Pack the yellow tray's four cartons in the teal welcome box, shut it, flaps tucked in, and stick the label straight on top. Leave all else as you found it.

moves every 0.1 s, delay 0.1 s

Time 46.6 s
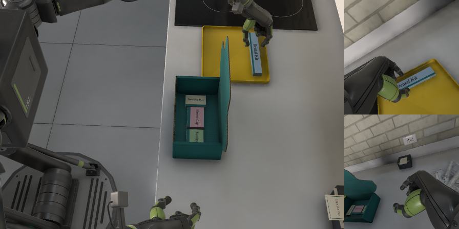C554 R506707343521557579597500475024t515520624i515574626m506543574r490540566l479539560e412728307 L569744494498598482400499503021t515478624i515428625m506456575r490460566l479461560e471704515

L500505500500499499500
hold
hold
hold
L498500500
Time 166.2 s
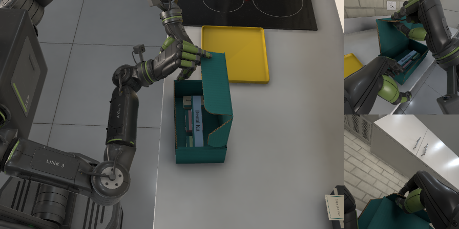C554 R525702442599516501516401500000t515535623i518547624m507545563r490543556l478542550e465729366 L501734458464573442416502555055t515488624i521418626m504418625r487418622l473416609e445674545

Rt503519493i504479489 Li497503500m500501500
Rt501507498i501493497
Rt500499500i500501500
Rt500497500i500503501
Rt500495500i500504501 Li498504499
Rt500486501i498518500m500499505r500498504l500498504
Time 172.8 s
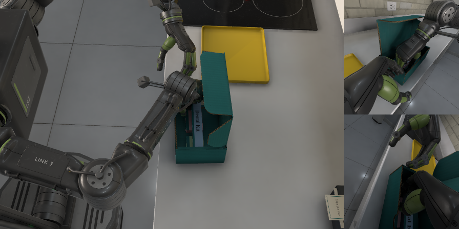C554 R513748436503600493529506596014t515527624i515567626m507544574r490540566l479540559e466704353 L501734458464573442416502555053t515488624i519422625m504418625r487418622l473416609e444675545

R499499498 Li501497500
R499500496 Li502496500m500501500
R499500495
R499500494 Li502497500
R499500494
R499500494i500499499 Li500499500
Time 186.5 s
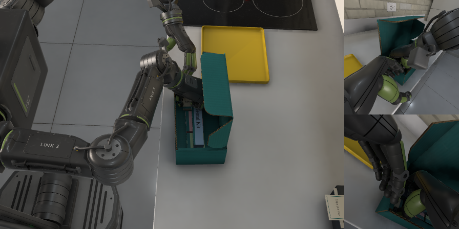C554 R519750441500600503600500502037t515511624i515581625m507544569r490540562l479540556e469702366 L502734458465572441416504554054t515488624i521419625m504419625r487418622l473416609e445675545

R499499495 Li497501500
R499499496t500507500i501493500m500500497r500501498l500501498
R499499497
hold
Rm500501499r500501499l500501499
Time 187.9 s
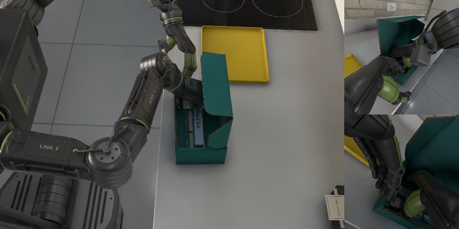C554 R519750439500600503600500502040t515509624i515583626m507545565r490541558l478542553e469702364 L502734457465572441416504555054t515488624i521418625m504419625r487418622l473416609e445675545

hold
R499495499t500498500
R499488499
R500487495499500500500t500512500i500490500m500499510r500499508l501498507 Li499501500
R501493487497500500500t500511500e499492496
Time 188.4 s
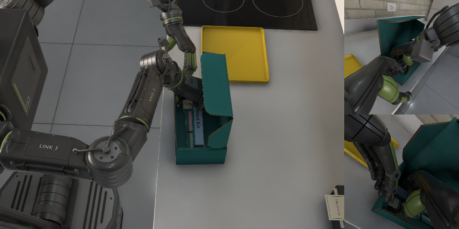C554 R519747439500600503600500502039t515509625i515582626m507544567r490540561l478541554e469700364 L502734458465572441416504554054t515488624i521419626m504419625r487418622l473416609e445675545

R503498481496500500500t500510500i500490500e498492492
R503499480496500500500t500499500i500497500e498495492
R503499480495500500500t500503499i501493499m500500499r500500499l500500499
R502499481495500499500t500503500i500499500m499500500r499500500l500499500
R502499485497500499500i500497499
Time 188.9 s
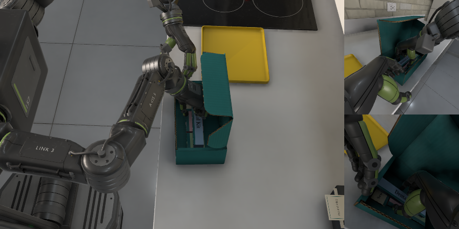C554 R520747429500600494600500502023t515519624i516571625m506543574r490540566l479539559e467698359 L502734458465572441416504554054t515488624i521419626m504419625r487418622l473416609e445675545

R501500492498500500500i500502500m500500501l500500501
hold
R499499500500500500500r501500500
Rt500506500i500496500 Li498501499
hold
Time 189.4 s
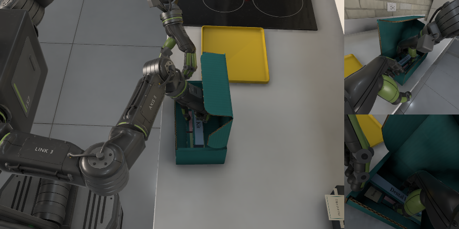C554 R521747427500600493600500502021t515521625i516572625m506543575r490540566l479539560e467698358 L502734458465572441416504554054t515488624i521419625m504419625r487418622l473416609e445675545

R499500499t500506500i500495500
Rt499505500i499496500
Rt499505500i499495500
Rt500502499i500498499 Li498502501
Rt501506498i501494498m500500498r500500498l500500498
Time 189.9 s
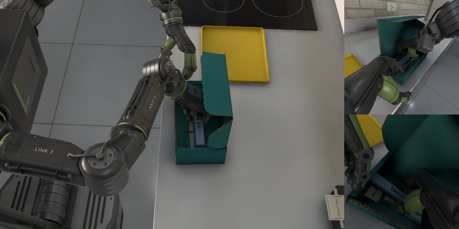C554 R521747427500600493600500502013t515527625i515567626m506543575r491540566l479539560e467698358 L502734458465573441416503554054t515488624i521418625m504419625r487418622l473416609e445675545

Rt501507498i501493498m500500497r500500497l501500497
Rt501508498m500500497
R499497498m500500497r500500497l501500497 Li497502500
R499497496m500500497r500500497
R500497494t500506499m500500497l500500498
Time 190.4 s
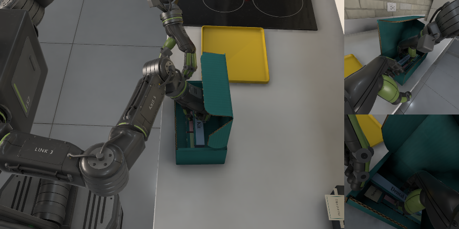C554 R521747426500600493600500502012t515528624i515567625m507544570r491540562l479539556e467697358 L502734457465572441416504554054t515488624i521419626m504419625r487418622l473416609e445675545

R500499492m500500497r499500497l500500498 Li498502500
R499499491
R499500493m500500497r500501498l500501498
R500500496
R500501497
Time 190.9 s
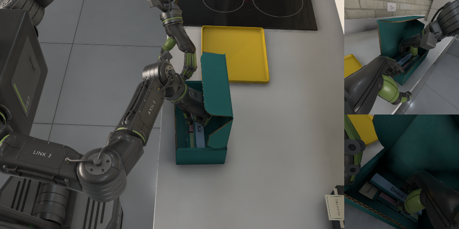C554 R521747423500600493600500502012t515528624i515567625m507544566r490540559l479540553e466698355 L502734457465572441416504554054t515488624i521419626m504419625r487418622l473416609e445675545

Rt501507498m500501499r499501499l500501499
hold
hold
hold
Rt500503499i500496499 Li499502499
Rt500500501i500499500
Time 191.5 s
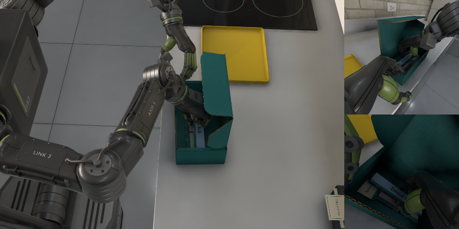C554 R521747423500600493600500502013t515528624i515567625m507545565r490541558l478541552e466698355 L502734458465572441416504554054t515488624i521419625m504419625r487418622l473416609e445675545

Rt500498500i500502500
Rt500496500i500505500
hold
Rt500496500i500502500m500499502r500500502l500499501
Ri500501500m500499505r500500503l500500503 Li498502501
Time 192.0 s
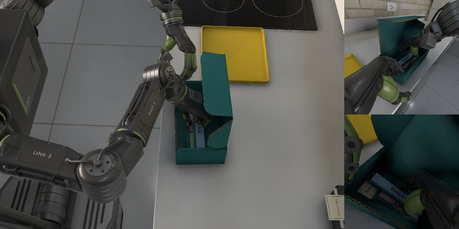C554 R521747423500600493600500502020t515523624i515571625m507544565r490541558l478541552e466698355 L502734458465573441416504554054t515488624i521418625m504419625r487418622l473416609e445675545

Rm500500506r500499503l500499503
R499493499t500496500i500504500m500500506r500500502
R498482499501500499500m500500502r500500502l500500502 Li498503500
R495473496504499495500m500500502r500500502l500500502
R490469493509496489500m500500502r500500502
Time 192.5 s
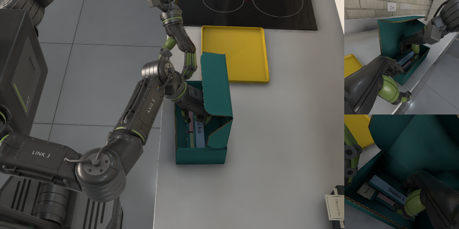C554 R520741422503600495600497502026t515519624i515575625m507544572r490541562l478540556e465696352 L502734458465572441416504554054t515488624i521419626m504419625r487418622l473416609e445675545

R485469488513495486500r500500502l501500502e482496460 L498500502t500496500i499503500m500501500r500504500l500503500
R482471482515495486500r500500502 L497495508t501486498i500507499m500504499
R479477474515494491500r500500502 L500489513t501475495i500513498m500507498
R475486464515492499500l500499501 L504486515499498501500t502472493i500515497m500510498l500501500
R474492456516492504500 L510486515496496501500t499510502i500496501m500499501
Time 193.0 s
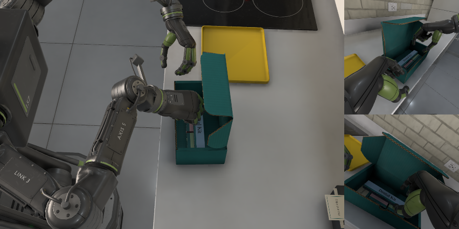C554 R511728412521595523597477509026t515518624i515575625m507544574r490541565l478540559e450698327 L503731463464572440416503554020t516464620i521432624m504426624r487422622l473419609e442674547

R475497453516492507500 L519487516493494502500
R482497453515491509500l501500501 L527488516492493503500
R495495453517489510500 L530490516492493503500
R512492456518489510500 L532489512494494502500
R529490461518491510500 L533488506497496501500t500501500
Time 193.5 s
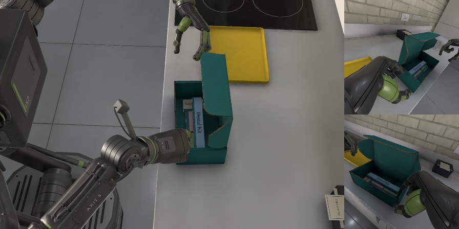C554 R505725388500585553597487521026t515518624i515575625m507544574r490541566l479539560e425704308 L517724470469562428410505543046t515483624i521423626m504422625r487422622l472420609e444679547

R539488472517491509500 L532487497498498501500
R543487484516490508500e535507521 L529486489497498501500
R544487497515491508500e545505531 L525484484497497500500
R544485509514492507500e550504541 L522483482497496500500
R539487516512494506500e548501545 L518485484497496501500
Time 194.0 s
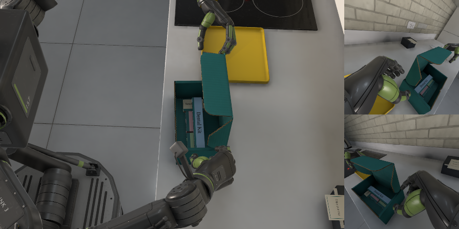C554 R527717382477563574593494535026t515518624i515575625m507544574r490541566l479539560e445708322 L533716464472558423408506538046t515484624i521423626m504422625r487422622l472420609e454679537

R531490515509496505500e538497542 L514489487497497501500
R519493510506497503500e524495531 L508493492
R508496505e512498517 L502495496
Re504501506
hold
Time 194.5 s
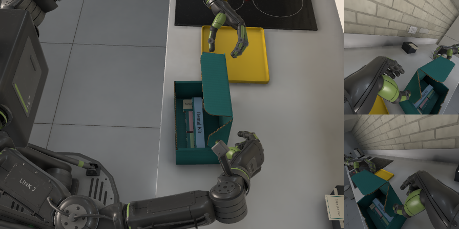C554 R537714387470555578592495540026t515518624i515575625m507544574r490541566l479539560e456706335 L538713460473555421407506536046t515484624i521423626m504422625r487422622l472420609e457678533

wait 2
R499499500
L499500501
hold
L499499501
hold
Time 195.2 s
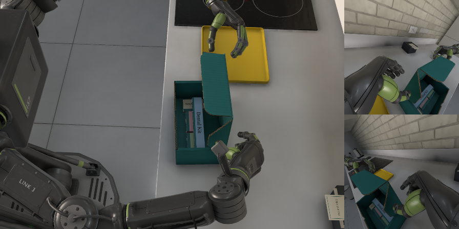C554 R537714387470555578592495539026t515518624i515575625m507544574r490541566l479539560e456706334 L538713460473555421407506536046t515484624i521423626m504422625r487422622l472420609e457679533

hold
R499498504 L499499495
R500498507 L499498490
R501498508500500501500 L499498488500501501500
R500499507500501501500 L499498489
R497499508 L497499491
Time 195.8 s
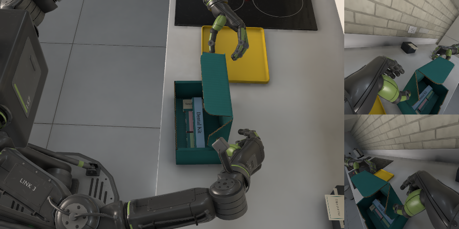C554 R538713389470555578592495539026t515518624i515575625m507544574r490541566l479539560e457706336 L538713456472555421407505536046t515484624i521423626m504422625r487422622l472420609e459678530

R494499508500500499500 L494499492499500499500
R494498508 L493498493
R494498507500500499500 L494499493500500499500
R495498507500500498500 L495499492500500498500
R496499507 L495499491500500498500t501500500
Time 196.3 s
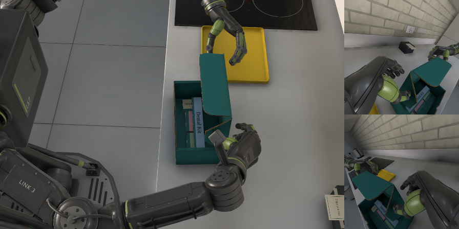C554 R535713393471555578592494539027t514518624i515575625m507544574r490541566l479539560e455708333 L536713452473555421407506536047t514484624i521423626m504422625r487422622l472420609e458678531

R497499508500500498500t501500500 L497498491500500498500
R497499508500500498500 L497499491500500498500
R497499508500500497500t502500500 L497499492500500497500
R497499507500500497500t501505500i500496500 L497499493500500497500t501495500i500505500m500505500r500506500l500504500
R496500504500500497500 L496499496500500497500
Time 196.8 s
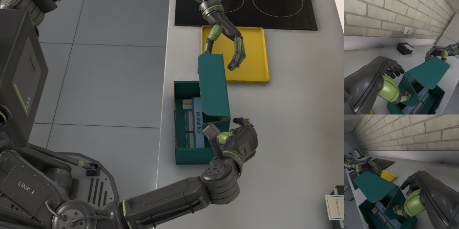C554 R535713397473556578592490539027t515518624i515575625m507544574r490541566l479539560e455709333 L535713448475556421408510537047t514485624i521423626m504422625r487422622l472420609e459677530

R495500500501500496500t500499500i500496500e495501494 L495500499500500496500t501500500i500506500m500505500r500506499l500504500
R493500499501500495500t501503500i501498500l500500499 L493500501500499495500t500498500i500501500m500500499r500505499l500507500
R491501499500501493500t501506499i501496499m500500497r500500497l500500497 L491502501500500494500t501493499i500503499m500500499r500503500
R489502499500501491500 L489502501500500491500i500502499
R488503500500500490500t500507499i500495499m500500497r500500497l501500497 L487504500500500489500t500493499i500503499m500502500r500502500l500502500
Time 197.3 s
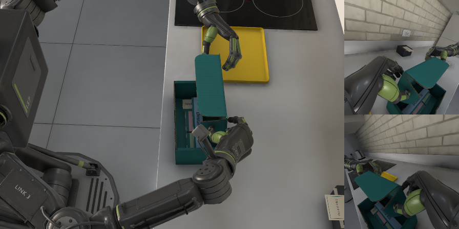C554 R532714397479559578590481538019t515523624i516570625m507544572r490541564l479539558e450711327 L532714448481558421409519537036t515479624i521430625m504427624r487431622l472429609e456679535

R488504500500500488500t500503500i500497500m500500497r500500497 L487505500500500488500i500502500l500502500
R488505500500500487500i500497500m500500497l500501498 L487506500500500487500i500503500m500502501r500502500
R488506499501500487500t500503500i500496500m500500497r500501498 L487506500500500487500r500502500l500502500
R487507499501500487500t500505499i500495499r500501498l500501498 L488507500500500487500t501496500i500504500m500502500r500502500
R487508499500500486500t500504499 L487509500500500486500r500502500l500502500
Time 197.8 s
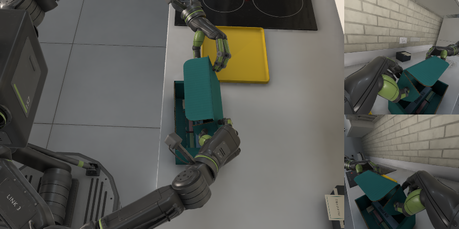C554 R526717397493561579584461538016t515525624i515568625m507544567r490541560l479540555e442718321 L526717448495562421416540536031t515476624i521431625m504429625r487434622l472432609e451688544

R488508499500500486500t500503500i500497500 L487509500500500486500t501495499i500504499m500502499r500502500
R492505499501500491500t500501500i500499500m500500501r500500501l500500501 L492505500500500491500i500504499m500502500r500502500l500502500
Rt501500500m500500502r500500502l500499502 Lm500502500
Ri500499500m500500503r500500503l501499502
Rt500499500i500499500l501499502 Lt500498500
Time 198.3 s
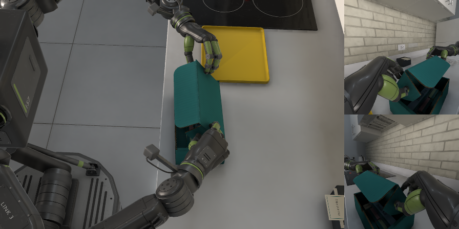C554 R523720397503561579576447538015t515526624i515568625m507544568r490541561l478540555e438722318 L522720448505562421423553536027t515474623i521432625m504432625r487436622l472434609e449695548

Ri500501500m499500502r500499502l500500502 Lt500499501i500503500
Rm499500502l500500502 Lt500500501i500502500
Rm500500502r500500502 Lt500501500m500499500
R496501501499499496500t500498500i500502500m500500502r500500502l500500502 L497502500501501496500i499501500
R490504502498497489500m500500502r500500502 L493507500502503489500
